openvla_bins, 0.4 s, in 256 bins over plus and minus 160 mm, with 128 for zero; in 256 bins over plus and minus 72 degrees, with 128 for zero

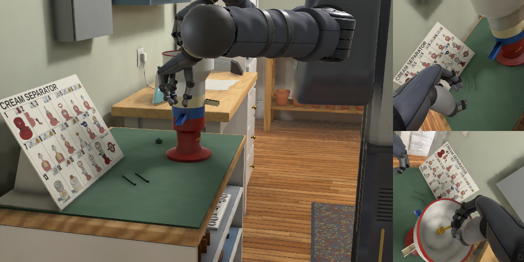R -24 -267 1500, -1 96 27, -95 7 -30, 14, tips 14 33 124, 24 63 125, 6 62 125, -10 43 56, -22 42 51. L -46 -79 1267, 0 96 27, 79 17 -59, 23, tips 15 -28 124, 24 -66 125, 7 -66 125, -10 -40 66, -21 -38 59. Base. Camera 517, 0 -96 -27

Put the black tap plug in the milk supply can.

128 128 128 128 128 128 46 127 117 130 129 135 129 128 134 129 128 128 128 128 128 128 128 128 128 128 128 128 62 128 128 128 128 128 128 128 128 128 128 128 128 128 128 128 128 128 128
